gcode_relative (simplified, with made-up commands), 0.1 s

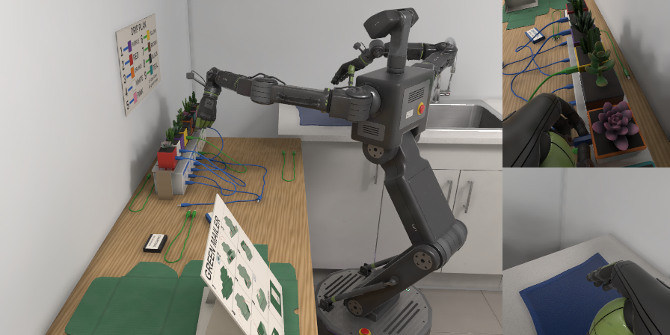R 427 -300 199, 12 41 -90, 96 -27 0, 96, tips 15 -12 123, 21 106 124, 4 106 125, -13 107 122, -28 104 102. L 622 440 126, 42 20 -89, 73 -65 20, 0, tips 14 -37 104, 19 -57 108, 6 -45 63, -11 -42 56, -22 -42 51. Base. Camera -770 1580 764, 63 -66 -41, -73 -69 -1

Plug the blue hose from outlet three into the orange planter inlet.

T2 G91 G1 X0.0 Y-1.5 Z0.9
